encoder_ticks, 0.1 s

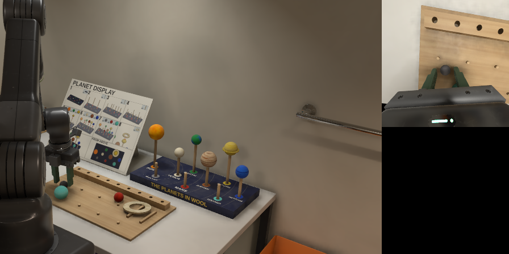R joints -44 57 93 -6 26 37, 468 292 36, 9 2 -100, 21 -98 0, 42. Torso joints 534. Base. Camera -483 -713 731, 82 46 -34, 51 -86 7
1546,2694,3103,1978,2347,2474,42,534,0,0,2048

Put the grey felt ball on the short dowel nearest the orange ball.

1545,2710,3101,1974,2333,2478,42,534,0,0,2048
